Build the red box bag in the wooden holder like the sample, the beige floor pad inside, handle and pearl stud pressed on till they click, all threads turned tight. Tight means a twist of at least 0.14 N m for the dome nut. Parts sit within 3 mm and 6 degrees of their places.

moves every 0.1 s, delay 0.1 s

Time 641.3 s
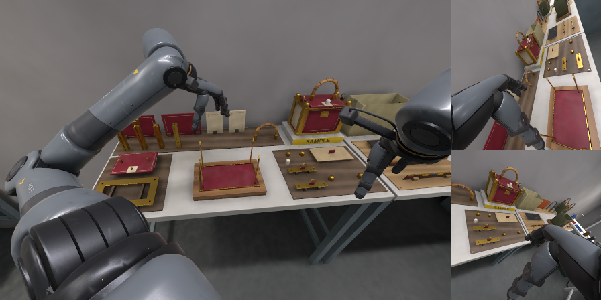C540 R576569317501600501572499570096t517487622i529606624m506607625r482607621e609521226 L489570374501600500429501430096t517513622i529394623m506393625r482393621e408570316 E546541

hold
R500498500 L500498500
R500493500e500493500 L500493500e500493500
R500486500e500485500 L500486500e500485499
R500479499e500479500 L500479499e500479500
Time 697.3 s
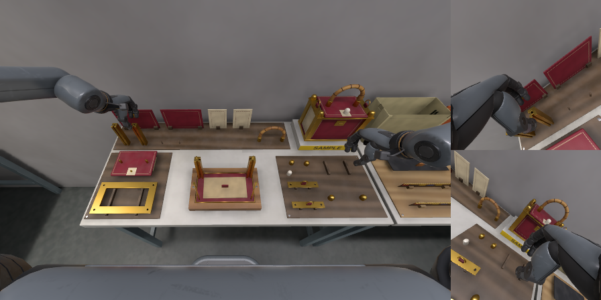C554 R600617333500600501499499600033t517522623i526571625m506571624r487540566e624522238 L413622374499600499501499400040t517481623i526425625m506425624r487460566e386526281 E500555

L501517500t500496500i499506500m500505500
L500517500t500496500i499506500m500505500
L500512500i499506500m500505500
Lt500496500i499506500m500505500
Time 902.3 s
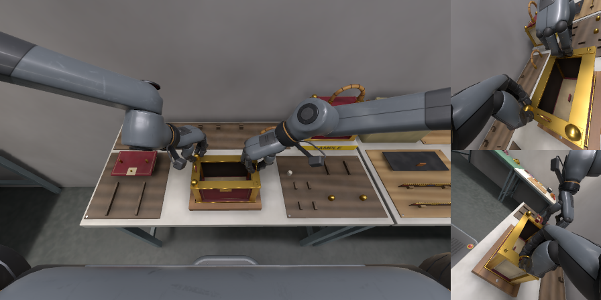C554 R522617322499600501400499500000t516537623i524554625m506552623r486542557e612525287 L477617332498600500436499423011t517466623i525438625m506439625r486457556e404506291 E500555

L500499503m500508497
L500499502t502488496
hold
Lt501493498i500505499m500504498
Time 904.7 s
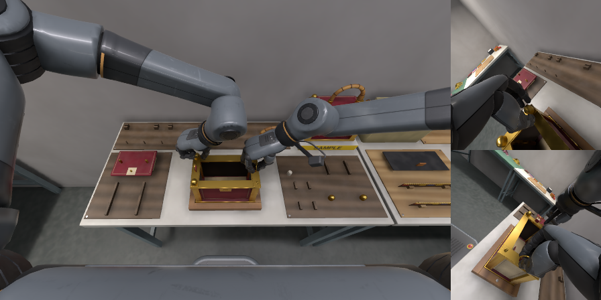C554 R522617322499600501400499500000t516537623i524555625m506552623r486542557e612525287 L478616333500600501598500480024t516474623i525433625m506433625r487460567e430525313 E500555

hold
L500500500
hold
Lt500496500i500505500m500505500
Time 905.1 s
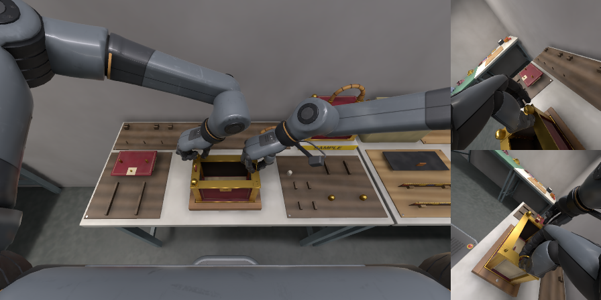C554 R522617322499600501400499500000t516537623i524555625m506552623r486542557e612525287 L478616333500600501600500490024t516474623i525433625m506433625r487460567e431526314 E500555

L500501501499501500500
L500502501t500496500i500505500m500505500
L500501500500502500500t500496500i500504500m500503500
L501500500t500499500i500501500m500501500
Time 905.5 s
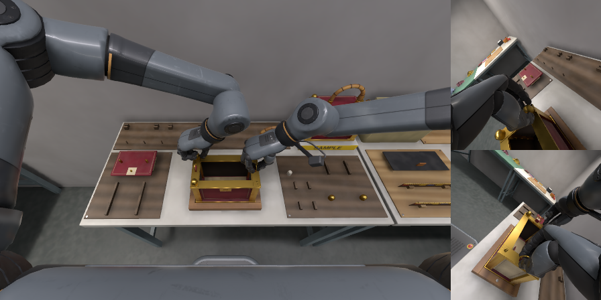C554 R522617322499600501400499500000t516537623i524554625m506552623r486542557e612525287 L478617333500600500599500489016t517470623i525437625m506438625r487460567e431526314 E500555

L501500500500501500500t501491497i500505498m500505498r500500499
L501500500500506500500t502481493i499511496m500510495r500500497
L501500500500516500500t503477491i499513495m500512494
L500500500500528500500t502479492r500500497
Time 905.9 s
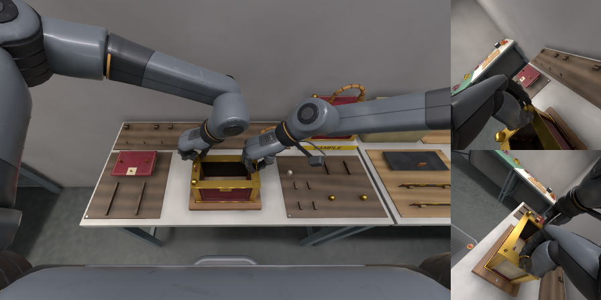C554 R522617322499600501400499500000t516537623i524555625m506552623r486542557e612525287 L478617333500600500598500482011t517466622i525438624m506440624r487459565e430526314 E500555

L500500500500540500500t502479492i499514495m500511495r500500497
L500499500500547500500r500500497
L499499499500550500500i499513496r500500497
L499499499500550500500t502481493i499512496m500510496r500500497e472479481
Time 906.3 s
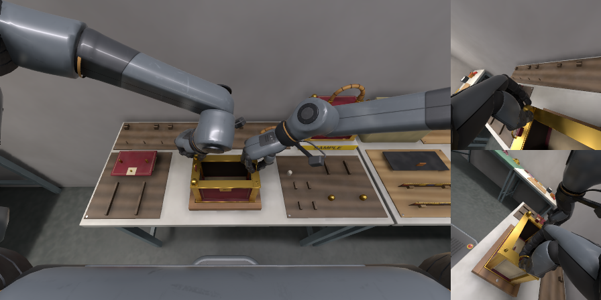C554 R522617322499600501400499500000t516537623i524555625m506552623r486542557e612525287 L478617333500600500570500429011t517466623i525439624m506440624r487459561e425520311 E500555

L499499499500550500500t502482493i499511496
L499499499500550500500t502483494m500509496r500499498
L499499500500550499500t502484495i499510497m500508497r500499498
L499499500500550499500t502485495e468489471
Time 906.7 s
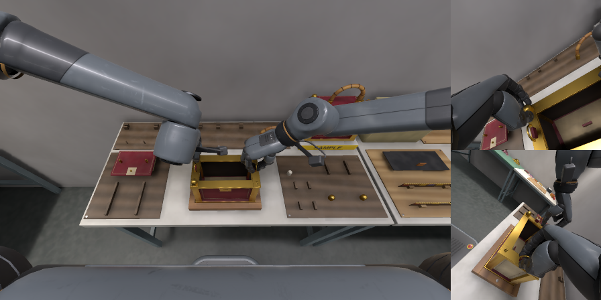C554 R522617322499600501400499500000t516537623i524554625m506552623r486542557e612525287 L478617332499600500503500400011t517466623i525439624m506440624r487459558e412513302 E500555

L499499500500551500500t502486495i499509497r500499499
L499500500500546500500t501487496m500507497
L500500499499536499500t501488496r500499499
L501499500499526499500
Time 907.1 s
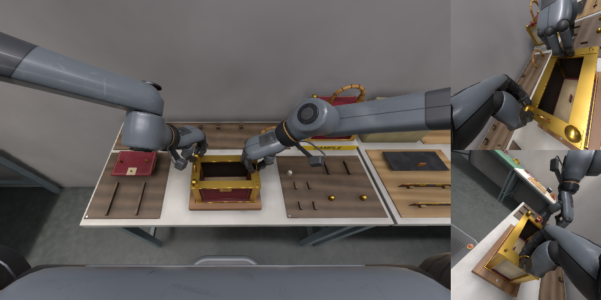C554 R522617322499600501400499500000t516537623i524554625m506552623r486542557e612525287 L477617332498600500437499422011t517466623i525438625m506440624r487458557e404508292 E500555

L500499502500514499500
hold
Lt501486496
Lt500491498i499507498m500505498
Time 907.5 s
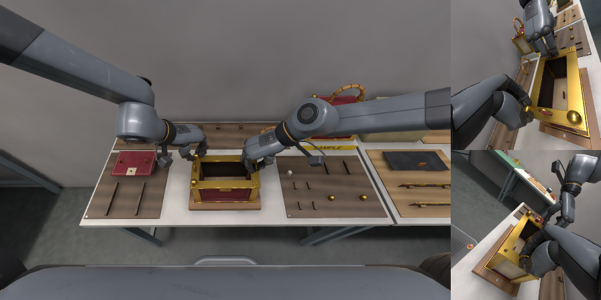C554 R522617322499600501400499500000t516537623i524555625m506552623r486542557e611525287 L477617332499600501424500435011t517467623i525438625m506440624r486457556e415497293 E500555

Lt501488496i499508497m500506497
Lt501487496i499509497
Lt501488496i499508497
Lt500495499i500504499m500503499
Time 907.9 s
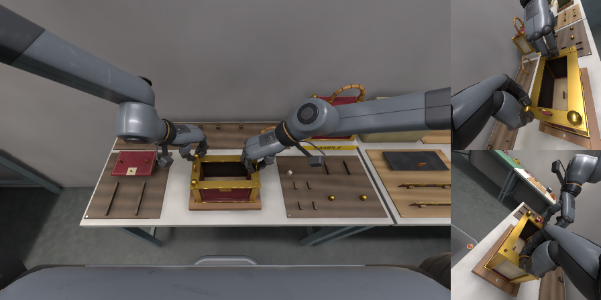C554 R522617322499600501400499500000t516537623i524555625m506552623r486542557e612525287 L477617333499600500424499435011t517467623i525438624m506440624r486457556e415497293 E500555

L501500501501499500500t500501500i500499500m500499500
L502498500500492500500t500501500i500499500
L501494500500482500500t500501500i500498500m500498500
L499493500500471500500t500501500i500497500m500498500
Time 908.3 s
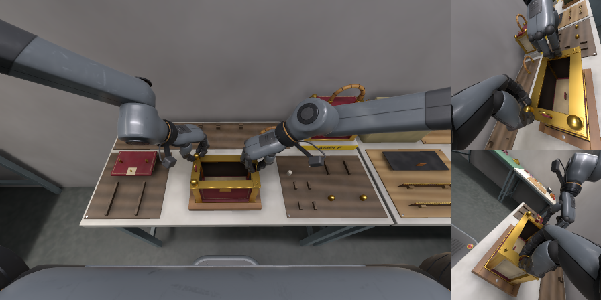C554 R522617322499600501400499500000t516537623i524555625m506552623r486542557e612525287 L478617332499600500430499429015t517469623i525437624m506438625r486457556e409502292 E500555

L499494501500460500500t500504500i500496500m500496500e489520504
L502496501500454500500m500495500r500501504
L503498500501453500500r500503506
L502500499500453501500r500503507
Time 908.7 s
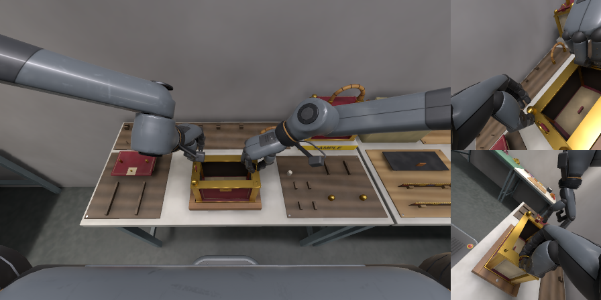C554 R522617322499600501400499500000t516537623i524555625m506552623r486542557e612525287 L478614333500600500482500402023t517472623i525433625m506434625r487458558e402512293 E500555

L501500499500453501500t500501500r500501506e537506529
L502501500500453501500r500500504
L502503500500453500500r500499503
L501506500499458500500
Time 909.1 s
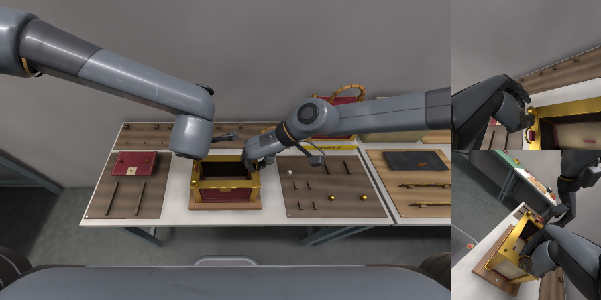C554 R522617322499600501400499500000t516537623i524555625m506552623r486542557e612525287 L478614333500600501550501413024t517473623i525433625m506433625r487460565e415515305 E500555

L501509500499466501500
L501507500500478501500
hold
hold
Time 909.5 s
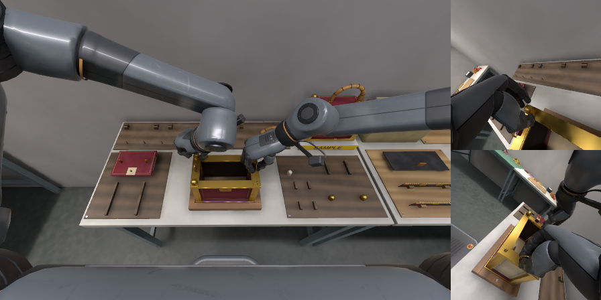C554 R522617322499600501400499500000t516537623i524555625m506552623r486542557e612525287 L478616332500600501582501442024t517473623i525433625m506433625r487459567e425522311 E500555

L500501500
L500502500t500496500i500505500m500505500
L501502501499501500500
L501502501499502500500t500496500i500505500m500505500
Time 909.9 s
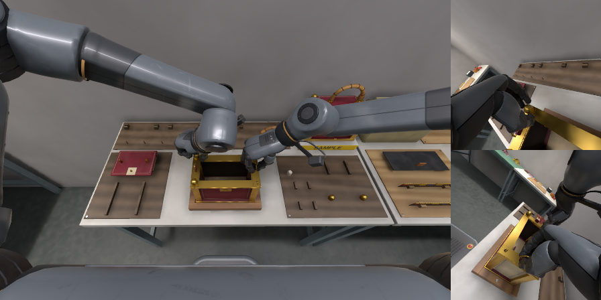C554 R522617322499600501400499500000t516537623i524555625m506552623r486542557e612525287 L478617332500600501581501442020t517472623i525435625m506435625r487459567e425522311 E500555

L500501500t500497500i500500499
L500500499500501500500t501495499i500503499m500503499r500500499
L500500500500503500500t501487496i499508498m500507497r500500497
L500500500500511500500t501486495
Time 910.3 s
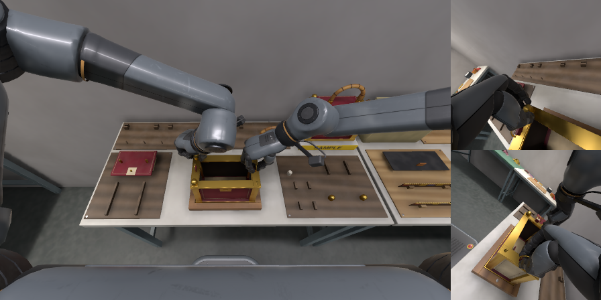C554 R522617322499600501400499500000t516537623i524555625m506552623r486542557e612525287 L478617332500600500580500440014t517468623i525437624m506439624r487459566e425522311 E500555

L499500499500521500500t501486496i499509498m500507497r500500497
L499499499500533500500t501487496r500500497e484484488
L499499500500542500500i499509497r500500497
L499499500500546500500r500500497
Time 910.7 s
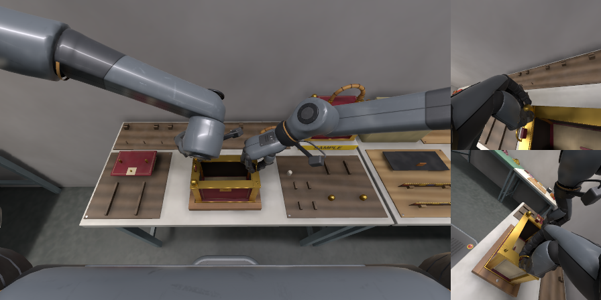C554 R522617322499600501400499500000t516537623i524555625m506552623r486542557e612525287 L478617332499600500552500415011t518467623i525438625m506440624r487459562e420519308 E500555

L499498500500547500500
L499498500500547500500t499488496m500505498r500499497
L499498500500547499500m500504498e469489471
L499498500500548499500t497489496r500499498
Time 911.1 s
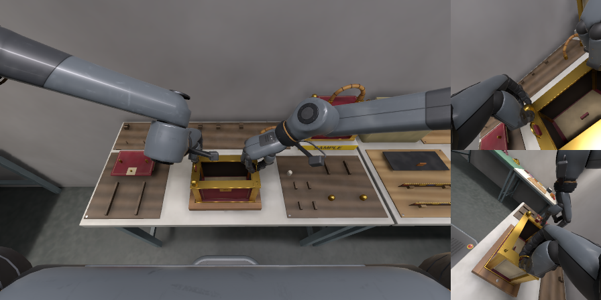C554 R522617322499600501400499500000t516537623i524555625m506552623r486542557e612525287 L477617332499600499486499401011t519467623i525438625m506441624r487459558e407514299 E500555

L500498500500546499500t497490497m500503499r500499498
L501498500500534499500
L502498500500523499500e506488497
L502499498500518500500t501492498m500501500
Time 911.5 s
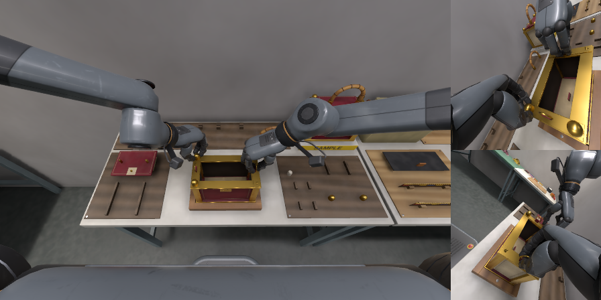C554 R522617322499600501400499500000t516537623i524555625m506552623r486542557e612525287 L477617332498600500435499424010t516466622i525436625m506442623r486458556e402508291 E500555

L501499500500513499500t501493498e516483502
Lt500494498i499509497m500499500
Li499508498
L501499499500500500500t499495499i499509498m500498501
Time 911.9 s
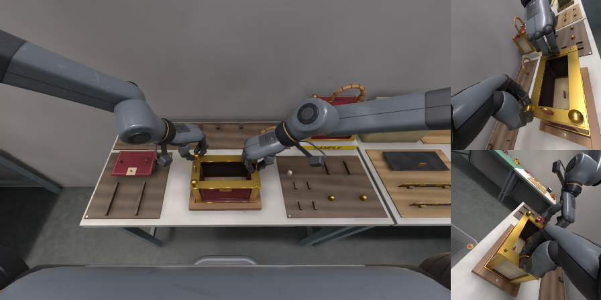C554 R522617322499600501400499500000t516537623i524555625m506552623r486542557e612525287 L477617333499600500424499435011t517467623i525436625m506442623r486458556e407503291 E500555

Lt500493498i499510497
Lm500501500
L502501499t501496499i500505499e499502501
L502502498t500499500i500499500m500500499e497505501
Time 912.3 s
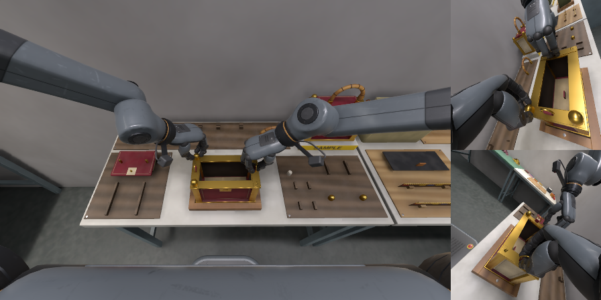C554 R522617322499600501400499500000t516537623i524555625m506552623r486542557e612525287 L477617333499600500424499435011t516467623i525437625m506441624r486458556e407503291 E500555

L502501498501499500500t501500500i500498500m500499500e496504500
L502498499500498500500t501501500i500497500m500498500e499500499
L503496498499494500500t501502500i500497500m500497500
L502496499499484501500t500502500i500497500m500497500
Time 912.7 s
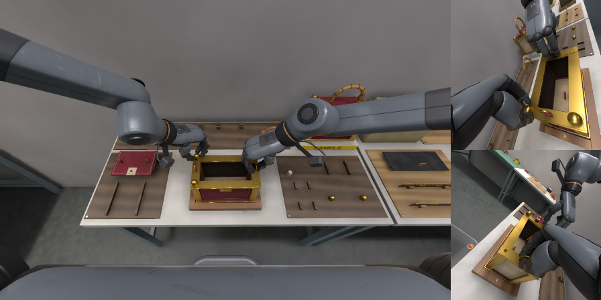C554 R522617322499600501400499500000t516537623i524555625m506552623r486542557e612525287 L478616332499600501426500433016t516469623i525435625m506439624r486458556e406504291 E500555

L500497500500473501500t500503500i500497500m500496500
L499496502501461500500t500502500
L501496502501453500500m500498500r500500501e509512517
L502498501501450500500t500501500m500498500r500501505e525507527
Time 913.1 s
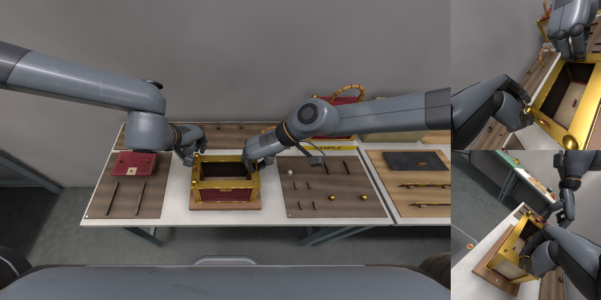C554 R522617322499600501400499500000t516537623i524554625m506552623r486542557e612525287 L478615332499600500463500407022t516472623i525431625m506435624r486458556e400512291 E500555

L502499500500449500500t501502500i500501499r500502507
L501499501500448500500r500502507
L500500500500448501500i500501500r500501505
L500503500499448501500r500500503e539513525
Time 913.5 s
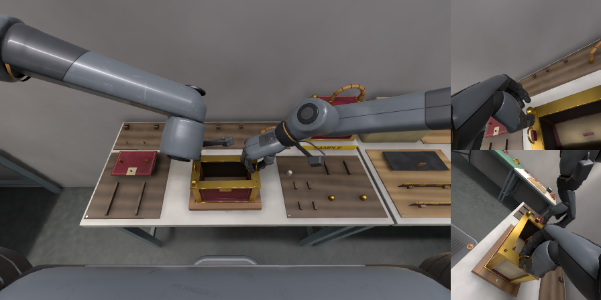C554 R522617322499600501400499500000t516537623i524555625m506552623r486542557e612525287 L478614333501600501537500407024t517473623i525432624m506433624r487460564e411516303 E500555

L501506500499448501500r500500502e539512521
L501507500499449501500e533515517
L501506500500452501500
L501504501500459500500
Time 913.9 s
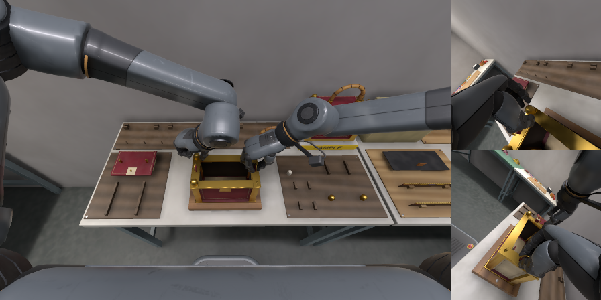C554 R522617322499600501400499500000t516537623i524555625m506552623r486542557e611525287 L478616332500600501591500459024t517473623i525433625m506433624r487460566e426522312 E500555

L500502501500470500500
L500501500500484500500
hold
hold
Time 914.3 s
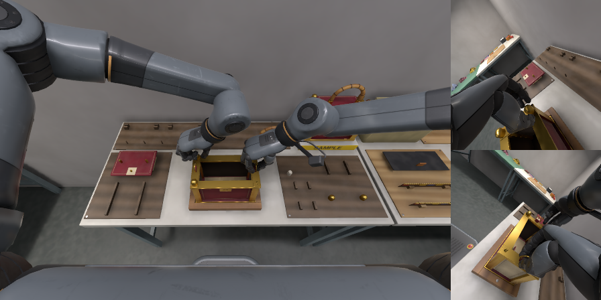C554 R522617322499600501400499500000t516537623i524555625m506552623r486542557e612525287 L478616332500600501600500495024t517473623i525433625m506433624r487460566e430528314 E500555

L500501501499502500500i500502500
L500501502499503500500t500496501i499505500m500504501
L501501502i499506500
L501501501500502500500t500496500i499506500m500505500
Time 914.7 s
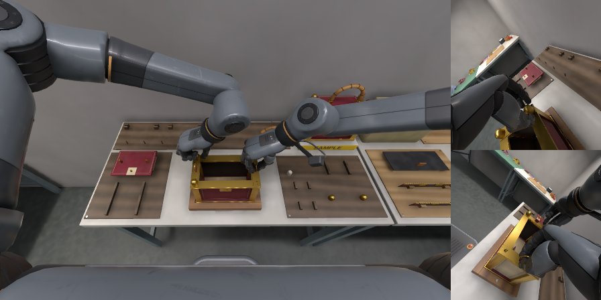C554 R522617322499600501400499500000t516537623i524555625m506552623r486542557e612525287 L478617333500600500600500492020t517472624i525436625m506435625r487460566e430528314 E500555

Rt508538479m500483490 L500500500500502500500t500494500i500501500m500505500
L500500499500503500500t500495499i500503499m500503499
L501500499500511500500t501486496i499508497m500506497r500500498
L500500499500521500500t502478491i499513495m500510494r500500497
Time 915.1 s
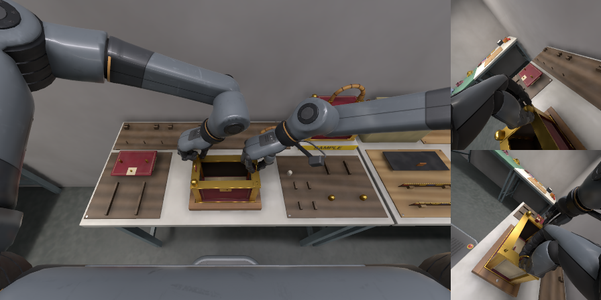C554 R522617322499600501400499500000t516537623i524555625m506552624r486542557e612525287 L478617333500600500599500487013t517468624i525438625m506439625r487460566e430528314 E500555

L500500499500532500500t502481493i499512496m500509496
L499499499500540500500t501480492i499512496m500509496r500500497
L499499499500538500500t500476490i499515495m500510496r500500497
L499499500500530500500r500500497
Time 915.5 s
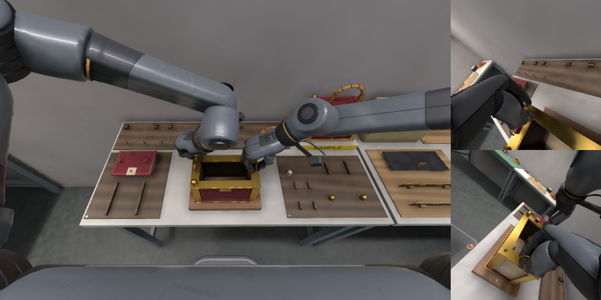C554 R522617322499600501400499500000t516537623i524555625m506552624r486542557e612525287 L478617332500600500581500442010t520466623i525438625m506441623r487460562e426523312 E500555

L500499500500517500500t498477490m500508496r500500497
L500499501500506500500t497479491m500507496
Lt497480492m500506497r500499498
Lt496482493i499515495r500499498
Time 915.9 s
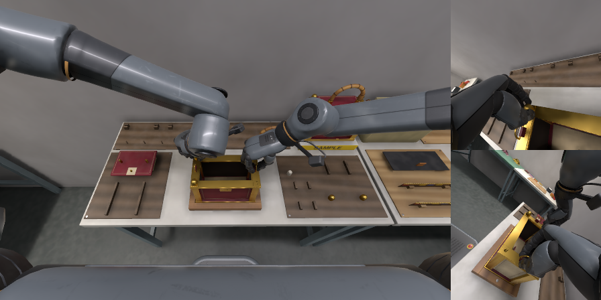C554 R522617322499600501400499500000t516537623i524555625m506552624r486542557e612525287 L478617332500600500567500426009t520465623i525437625m506442623r487460559e422520310 E500555

Lt497486495i499511496m500504498
L500499502501500500500t499495498i500504499m500501499r500501500
L501499503501499501500t501500500i500499500m500499500r500501501
L501495503501499501500t500501500i500499500m500498500
L501493502500497500500t500501500i500498500m500498500r500500501
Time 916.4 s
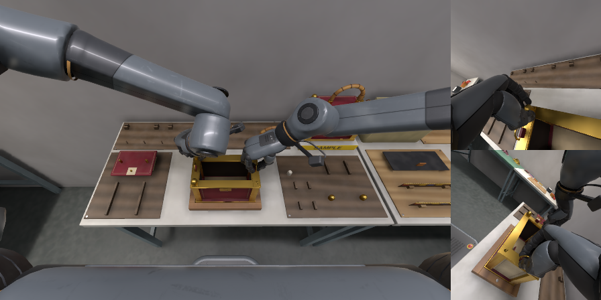C554 R522617322499600501400499500000t516537623i524555625m506552624r486542557e612525287 L478617333499600501568501427013t520468623i525436625m506440624r487460558e423520310 E500555

L500496501500489500500i500497500m500498500
L500501500500479500500t499504500i500495500m500495500r500500502
L501505500500466500500t498505500i500497499m500495500r500500504
L501506501500458500500m500496501r500500505e516516510
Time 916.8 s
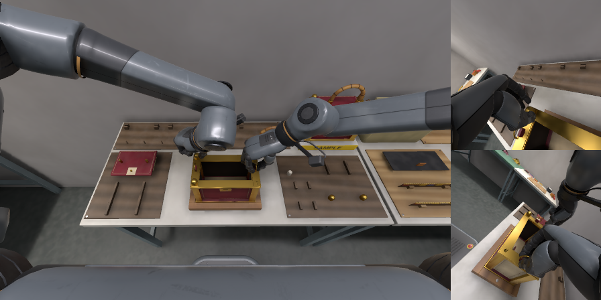C554 R522617322499600501400499500000t516537623i524555625m506552624r486542557e612525287 L478615333499600501583501444019t520470623i525432625m506436624r487460560e425521311 E500555

L501504501500462500500t498502500m500497501r500500505
L500501500500470500500r500500504
L500500500500483500500i500501500
Lt499501500
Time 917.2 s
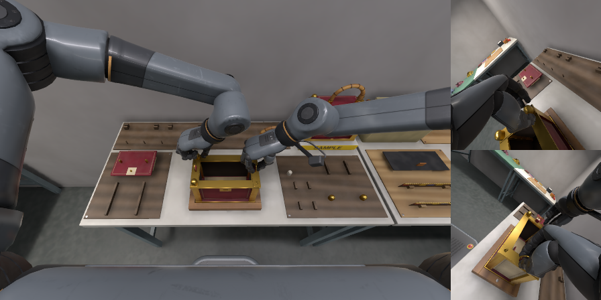C554 R522617322499600501400499500000t516537623i524555625m506552624r486542557e612525287 L478616333499600501600501492024t518473623i525432624m506433625r487460566e430527314 E500555

hold
hold
L500501500500501499500t500496500i500504500m500505500
L500502500499502499500i499508500
L501501500499502500500i500504500m500505500
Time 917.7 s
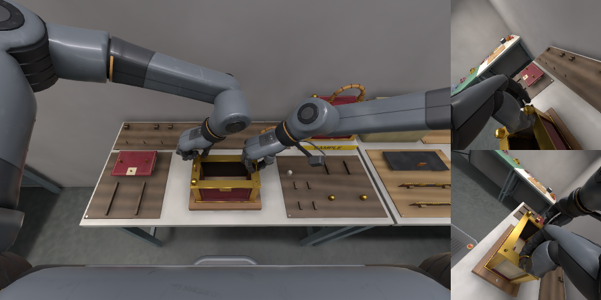C554 R522617322499600501400499500000t516537623i524555625m506552624r486542557e612525287 L478617333499600501600501494023t517473623i525434624m506434625r487460566e430528314 E500555

L501500500500502500500t500497500i500504500m500505500
L501500500500502500500i500499500
L500500499500503500500t499497501m500500499
L500500499500511500500t500495499i500505499m500504498
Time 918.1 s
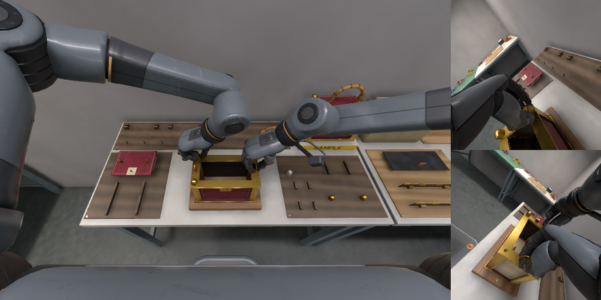C554 R522617322499600501400499500000t516537623i524555625m506552624r486542557e612525287 L478617333500600500600500491014t517469623i525437625m506439625r487460566e430528314 E500555

L500500499500521500500t502479493i499513496m500512495r500500498
L500500499500532500500t504467484i498520493m500518492r500500497
L500499500500540500500t503469485i499518493m500515493
L499499500500538500500t502472487i498519493m500513494r500500497
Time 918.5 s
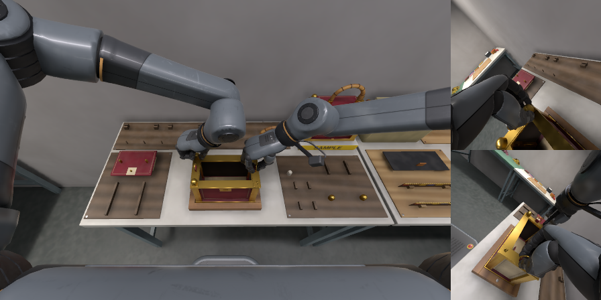C554 R522617322499600501400499500000t516537623i524555625m506552624r486542557e612525287 L478617332500600500593500462010t519466623i525438625m506442624r487460565e428525313 E500555

L500499501500530500500t500477491i499518494m500510496r500500497
L500499501500517500500t498479492i499515495m500508497r500500497
Lt498480493m500505498r500500497
Lt497484494i499513496m500503499
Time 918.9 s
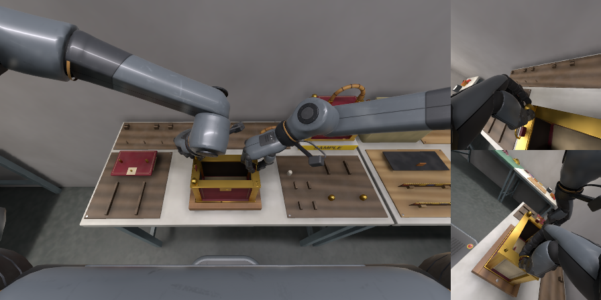C554 R522617322499600501400499500000t516537623i524555625m506552624r486542557e612525287 L478617332500600500568500426008t520466623i525437625m506446623r487460561e422520310 E500555

Lt496487495i499512496m500501499r500499497
Rt506530486i498479490m500487492 Lt497491497i499509497m500501499r500499499
Rt502511497i499493498m500495498 Lt499497499i500503499m500501499r500500501
R502504500499498500500t500499500i500501500m500501500 Lt502500500i500499500m500501500
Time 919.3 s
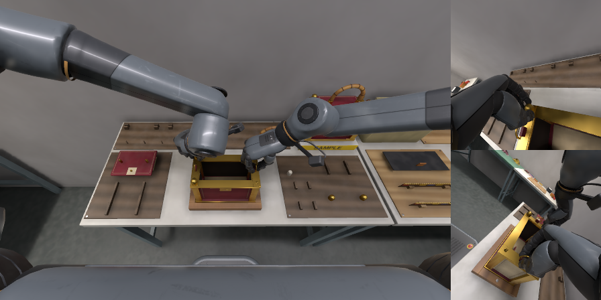C554 R522617322499600501400499500000t517537623i524555625m506552624r486542557e612525287 L478617332500600500567500426009t518466623i525436625m506444624r487459558e422520310 E500555

R502504500499499500500t500499500i500502500m500501500 Lt503501500m500499500
Rt500499500i500503500m500502500 Lt502502500i500499500m500498500
Rt500498500i500503500m500502500 Lt501502500i500498500m500498500
R501503499t500495500i501508500m500507501r500499501 L501498501500499500500t500505500i500496499m500492500r500500501
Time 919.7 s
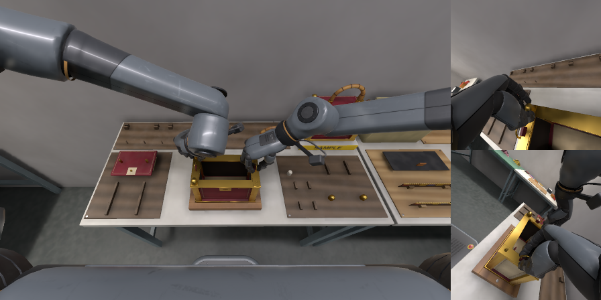C554 R522617322499600501400499499003t517535624i524556625m506554624r486542557e612525287 L478617332500600500567500426013t520468623i525434626m506443624r487459560e422520310 E500555

Rt500488500i501514500m500514501r500499505 L501489501t498506500i500496499m500488500r500500504
R501501499t500482499i502521499m500522500r500498506 L501480500500499500500i500499500m500488500r500500505
R500492499t500487500m500524501r500499506 L500479498500491500500t498502500i500501500m500494500r500500505
R500480499t500495500i501506500m500514501r500499505 L499482498500481500500m500500501
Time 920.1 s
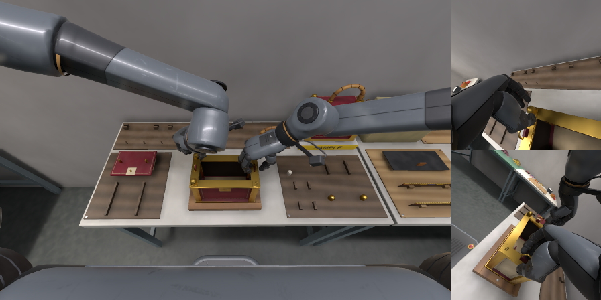C554 R522617322499600500400499499027t517524623i526569624m506566623r487541561e611525287 L478612332500600500568500427026t519474623i526430625m506432624r487460563e420518308 E500555

R503466500501497500500i500499501m500501501 L499488498500472500500t499500501r500500502
R508460499500492500500m500495501r500500502 L500494497500468500500e514504507
R518474498500481500500 L501497496500466500500t499500500m500501500
R527493497500472500500m500497500 L501496496500466500500
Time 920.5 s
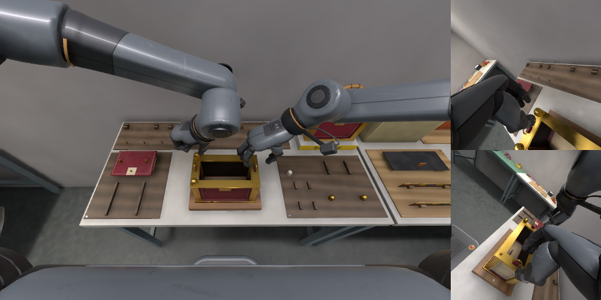C554 R524605321499600501400499494041t517519623i526575625m506577625r487540566e614521281 L478607331500600500590500456026t517474624i525432625m506432625r487460566e424518310 E500555

R531505498499467500500 L500496497500466500500
R531509498499466499500 L499496498500466500500
R531510497500466499500e495502510 L499497497499466500500e504503502
R531509496500466500500 L499497496499466499500e504497500
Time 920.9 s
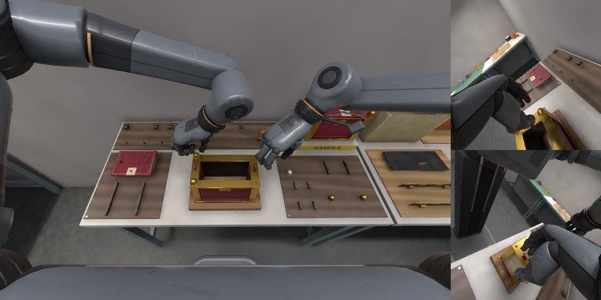C554 R536604320499600501413500451039t517519623i526574625m506574625r487540566e615523281 L478605330500600501600500506026t517474623i525432625m506432625r487460566e427522312 E500555

R531509495500466500500 L500496496500466499500e499500500
R532510495500466499500 L500496497500466500500e494506500
R532510497500466499500 L500497497500466500500e492508500
R531510497499466499500 L499498497500466500500
